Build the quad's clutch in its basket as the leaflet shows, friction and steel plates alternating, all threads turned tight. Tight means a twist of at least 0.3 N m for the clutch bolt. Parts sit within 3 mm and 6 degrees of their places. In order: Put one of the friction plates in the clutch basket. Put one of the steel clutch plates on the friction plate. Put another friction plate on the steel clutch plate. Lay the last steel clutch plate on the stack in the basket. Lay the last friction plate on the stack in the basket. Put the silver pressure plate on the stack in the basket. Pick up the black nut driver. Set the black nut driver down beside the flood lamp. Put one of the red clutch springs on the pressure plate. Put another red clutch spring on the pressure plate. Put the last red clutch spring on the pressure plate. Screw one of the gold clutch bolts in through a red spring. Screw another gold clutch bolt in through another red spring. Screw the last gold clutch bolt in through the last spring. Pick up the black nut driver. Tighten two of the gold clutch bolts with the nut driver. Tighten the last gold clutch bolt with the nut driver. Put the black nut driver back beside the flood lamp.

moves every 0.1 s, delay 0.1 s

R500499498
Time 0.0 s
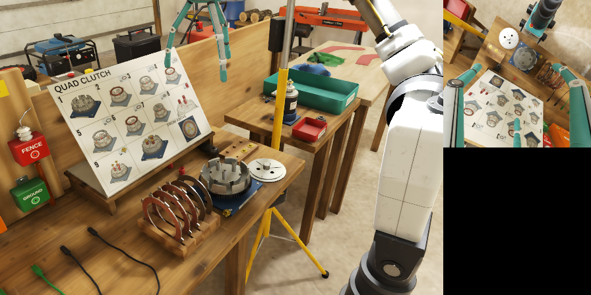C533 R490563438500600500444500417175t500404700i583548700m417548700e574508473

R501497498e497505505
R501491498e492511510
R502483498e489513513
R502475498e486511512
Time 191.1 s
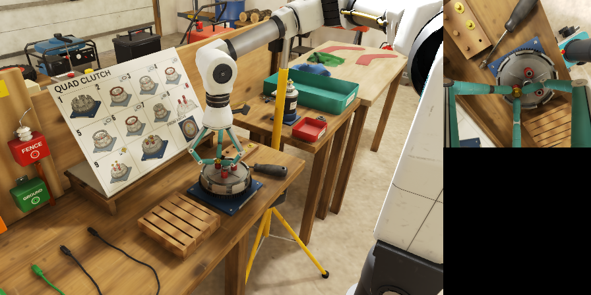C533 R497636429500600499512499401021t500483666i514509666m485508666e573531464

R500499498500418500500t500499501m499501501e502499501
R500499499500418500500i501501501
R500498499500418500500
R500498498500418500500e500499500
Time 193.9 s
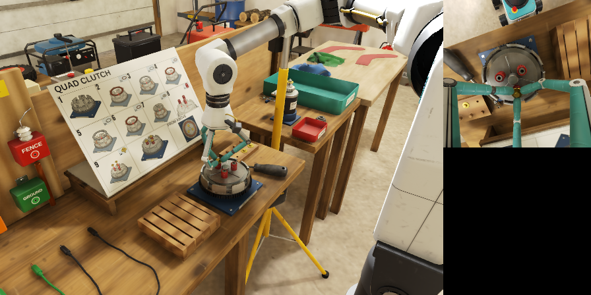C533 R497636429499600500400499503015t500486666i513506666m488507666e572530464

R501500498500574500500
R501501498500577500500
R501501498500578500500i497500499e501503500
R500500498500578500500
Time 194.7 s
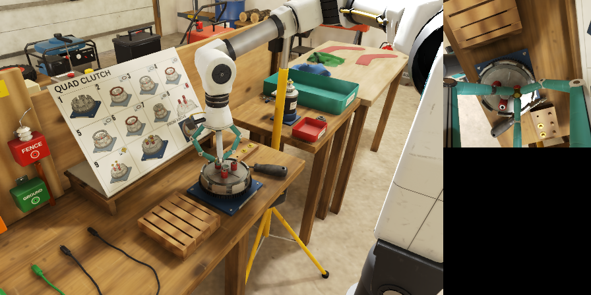C533 R497636429500600500510500599015t500487665i512507666m487508666e571530464

R501500498501577500500
R500500498500577500500i496500499
R500500498500577500500e501502500
R500500498500578500500
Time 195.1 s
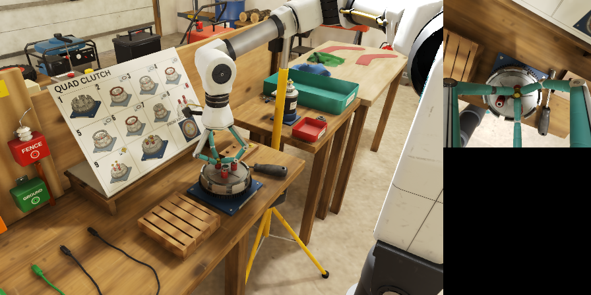C533 R497636429500600500581500559015t500487666i512507666m488508666e572531464

R500500498500578499500
R500500498500577500500
R500500498500577500500m503496498e501502500
R500500498501577500500
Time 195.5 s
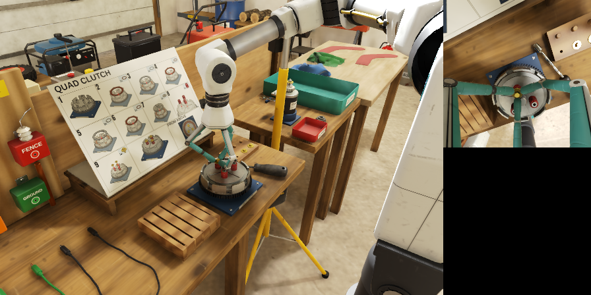C533 R497636429500600499598500479015t500487666i512507666m488508667e573531464

R500500498501577499500
R500500498500577499500
R500500498500577500500e501501500
R500500498500577500500
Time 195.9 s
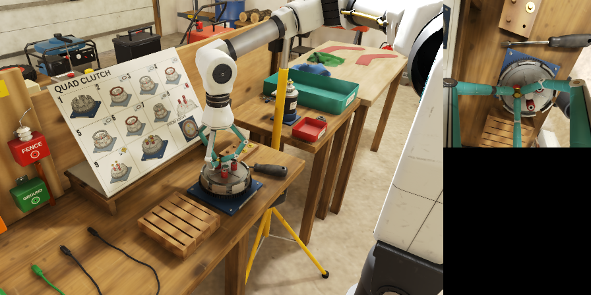C533 R497636429500600499550499413015t500487666i512507666m488508666e573532464

R500500498500577500500
R500500498500577500500
R500500499500577500500e501502500
R500500499500577500500
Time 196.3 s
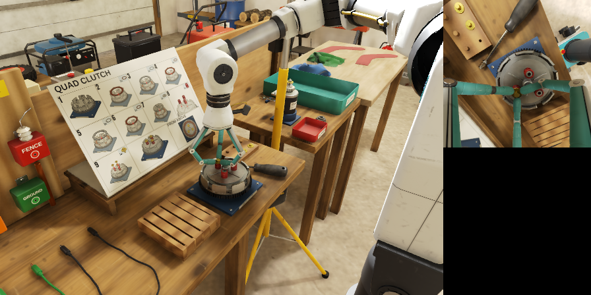C533 R497636429499600499479499402015t500486666i512507666m487507666e573532464

R500500499500573500500
R500500499500554500500
hold
R500500499500513499500
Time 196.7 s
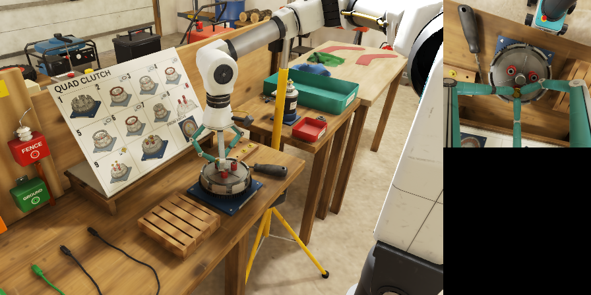C533 R497636429499600500418499443015t500486666i512507666m488507666e573532465

hold
hold
hold
R501500499500496500500i498501499m501498499
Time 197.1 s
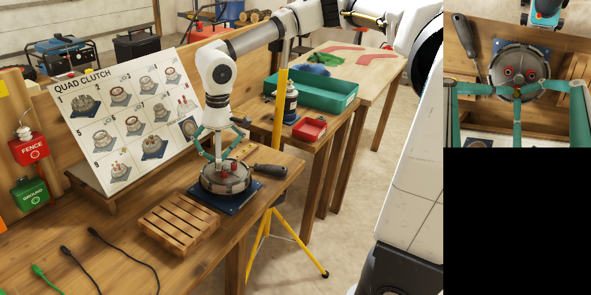C533 R497636429500600500416500446015t500486666i512507667m488507666e573532464

R501500499500489501500i499500500m500500501
R501500499500468501500t500499500i501500500m499501500e504497501
R500499499500447500500t500498500i502501500m498501500
R500499499500431500500t500497500i503501500
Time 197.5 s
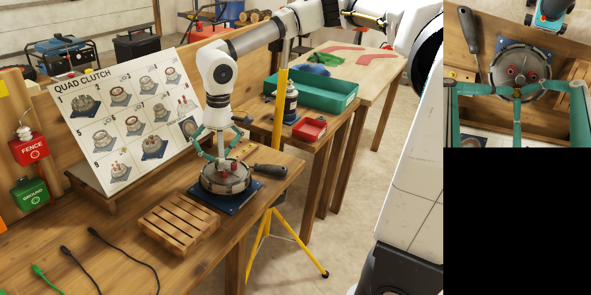C533 R497636429499600500432499427018t500485666i513508667m486508667e573532464

R500498499500424500500m499501500
R500498498500421500500i501500500e503499501
R501499499500421500500t500499500i501500500
R500500498500420500500t500499501m499500500
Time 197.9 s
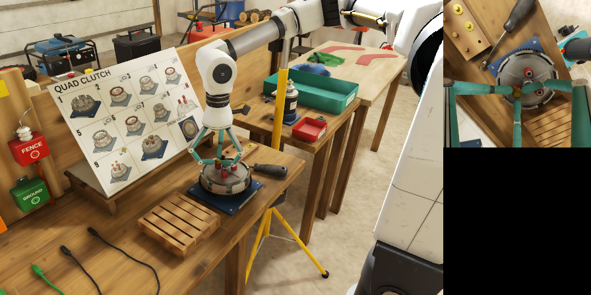C533 R497636429500600499509499400021t500483666i515508667m485509667e573532464

R500500498500424500500t500501502i498499501m501499501e500500500
R500499498500444501500t500503501i496498501m503498501
Rt500504500
Rt500502498i498499498m502499498
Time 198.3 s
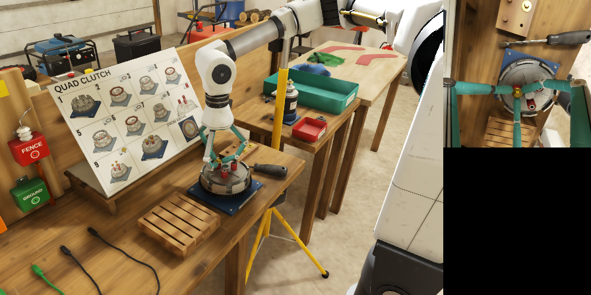C533 R497636429500600499569499428018t500484668i513508668m486507668e572531464

Rt500503497i496497496m504498496
Rm503499497
R500500499500503500500t500501500i497498499m502499499
R500499499500520500500t500501500
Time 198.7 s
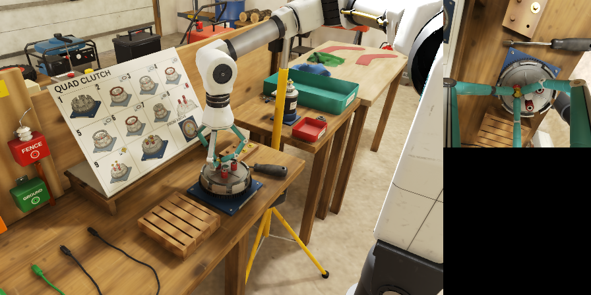C533 R497636429500600499572500430016t500486665i513507666m487507666e573531464

R500500499500539500500
R500500499500555500500e501501500
R500500499500563499500m502498499
R500500499500566499500
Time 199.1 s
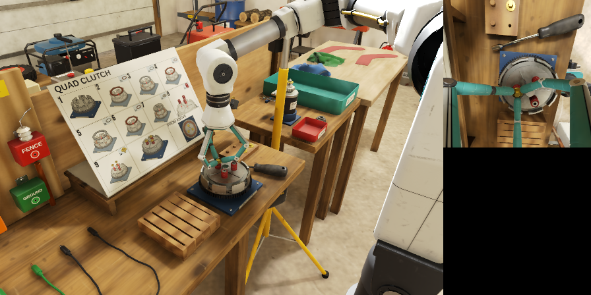C533 R497636429499600499539499408016t500487665i514505667m487508666e573532465

R500500498500567499500
R500500498500567500500e501502500
R500500498501567500500
R500500498501567500500
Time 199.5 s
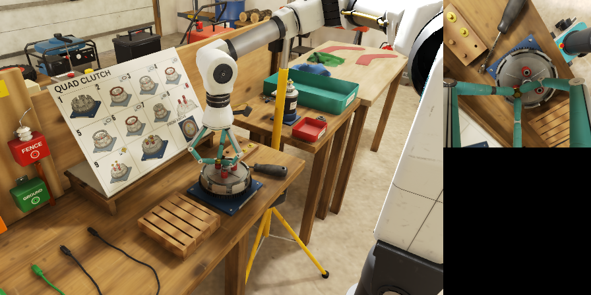C533 R497636429499600500460499408016t500487665i514504667m488508666e573532464

R500501499500563500500
R501501499500547500500
R501501499
Rt500502500i496498498m504497498
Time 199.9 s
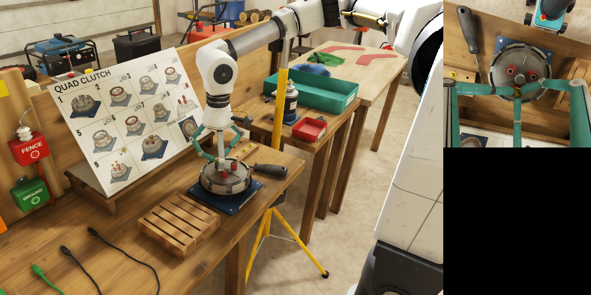C533 R497636429499600500417499444015t500487665i513506666m488508666e573532464

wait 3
R500499499
hold
hold
Rt500502499i496497498
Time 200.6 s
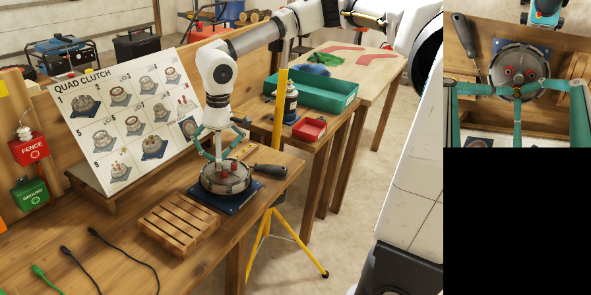C533 R497636429499600500416499446015t500487665i513506667m488508666e573533464

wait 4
Ri497498498m503498498
Rt500501500i499499500m501499500
Rt500499500i501500500m499500500
Rt500498500i501501500m499501500
Rt500497500i502501500m498501500
Rt500497500i503502500m497502500
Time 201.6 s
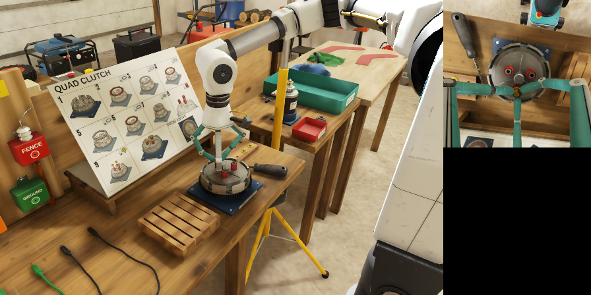C533 R497636429499600500416499446018t500485665i514506667m487508667e573533464

hold
Rt500498501i502502500m498501500
R501496498t500498502i501502501m498500501
R501488498
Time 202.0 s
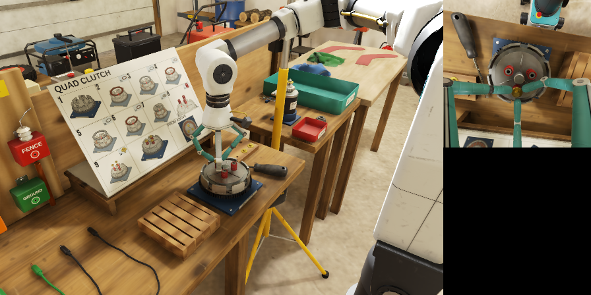C533 R497636429499600500416499446024t500482666i517508667m484510667e573533465

R502478500500498500500t500499501
R504470505500492500500i500501500
R508468512500485500500t500499500
R514474523500477500500
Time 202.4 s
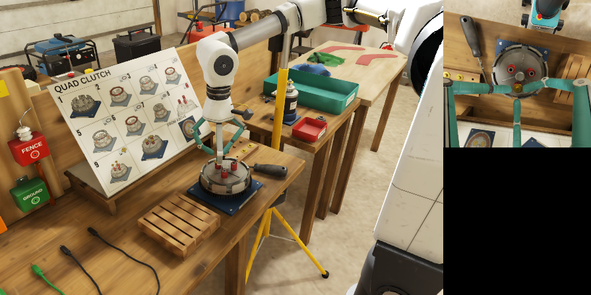C533 R498628431499600500419499441027t500481667i518510668m483510667e576530465

R518482532500469500500t500501500i499500500m501500500
R522493540500462499500t500501500
R524502544500456499500
R525510544500452500500e535503503
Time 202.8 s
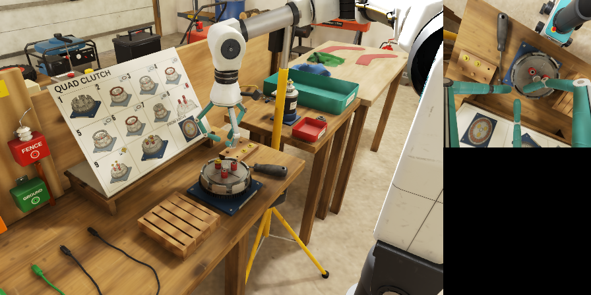C533 R504625442499600499446499416025t500481667i517510668m484510667e587529467

R525515544500451500500
R525520542501450500500
R524524541501450500500
R522528538501452500500
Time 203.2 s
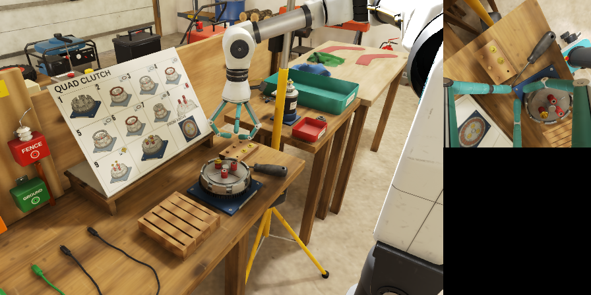C533 R511631456500600499497499400025t500481667i517510668m484510667e596531467

R520532535500457500500
R517533529500464500500
R513534522501471500500
R509530514501480500500
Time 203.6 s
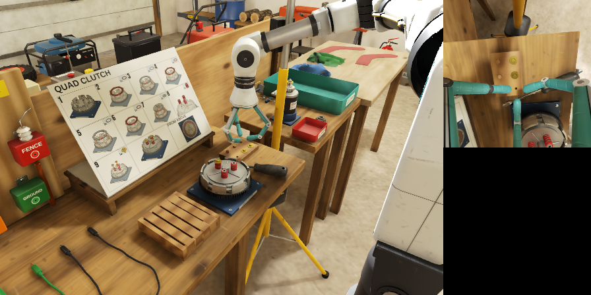C533 R517640466500600499536499407025t500481667i517510668m484510667e599534467

R505524508501487501500
R503514504
R501506501
hold
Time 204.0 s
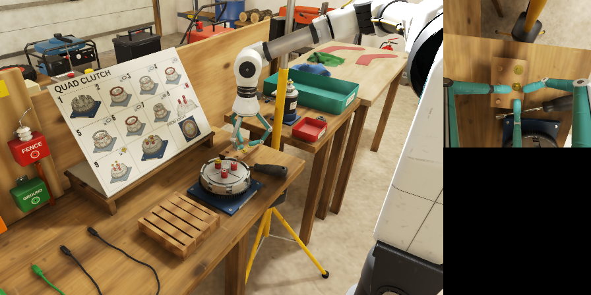C533 R518648469500600499549499413025t500481667i517510668m484510667e600537467

hold
hold
R500504499
R500510499
R500514499e494503500
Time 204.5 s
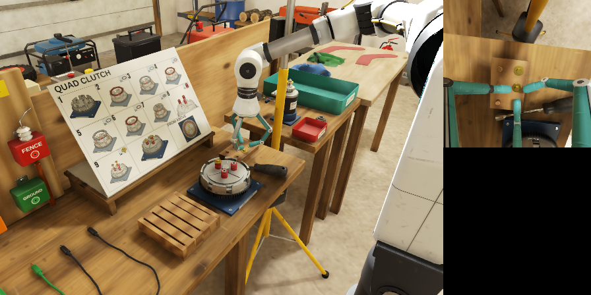C533 R518648469499600499549500413025t500481667i517510668m484510667e600538467

R500514499
R500512499
R501510499
R501507499
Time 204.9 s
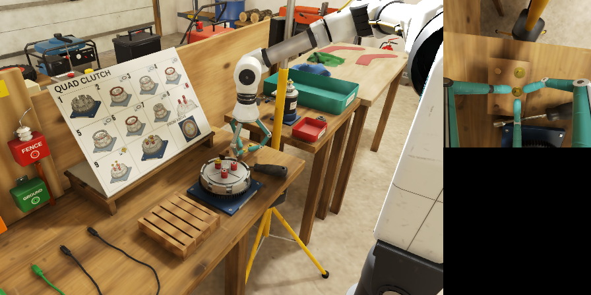C533 R518653470500600499549500413025t500481667i517510668m484510667e598539467

hold
hold
Rt500503501i496497500m504497500
hold
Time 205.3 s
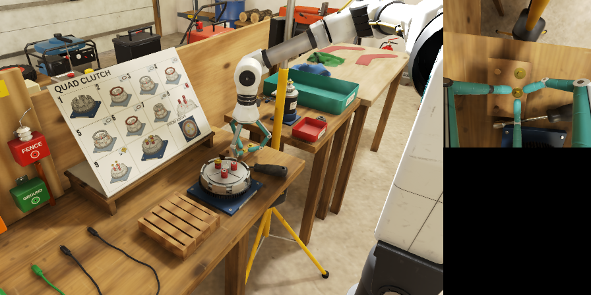C533 R518653470499600500549500413024t500482666i516510667m484509667e597539467

Rt500503502i496498501m504497501
Rt500503502i501501501m499500501
Rt500503502
Rt500504501
Rt500499501i499499500m501500500
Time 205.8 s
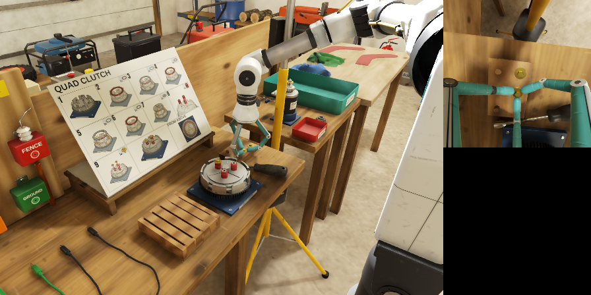C533 R518653470499600500549500413016t500488666i514508667m487508667e597539467

Rt500501499i495497498m505497498
Rt500501499
Rm505498498
Rt500502500i494497498m506498498
Rt500503499m507497497
Ri493497497
Rt500504499i492496497m508496497
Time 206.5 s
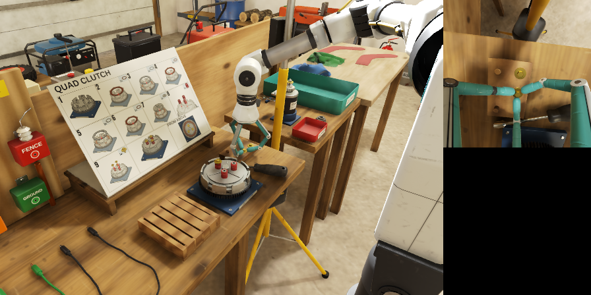C533 R518654470499600499549500413015t500488665i514507666m487507667e597539467

R502501498500499499500t500505498i491496496m509496496
R502492498
R502483498500497499500t500506497i490495495m510495495
R501474497500492500500
R500470496500485500500
R498470492500475500500
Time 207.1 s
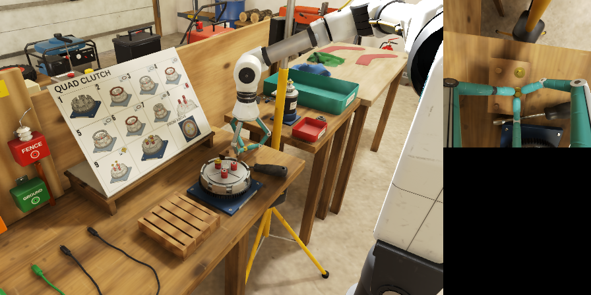C533 R518650470500600499552499414015t500488666i514507667m487506667e598538467

R496471489500465500500
R494471484500455500500
R494471480500447500500
R494474477500441500500e497491500
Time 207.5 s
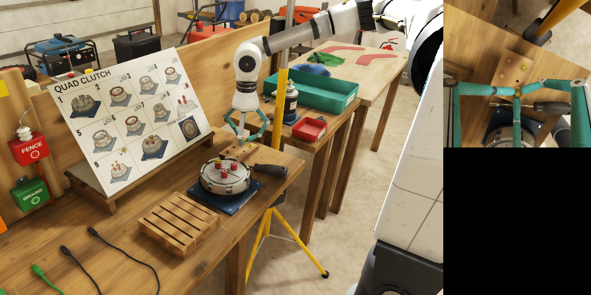C533 R517640466500600499581500442015t500488666i514507667m487506667e600534467

R492476476500438500500e496490501
R492479475499437500500e493492500
R492482474499437499500e493493501
R493482475499437500500
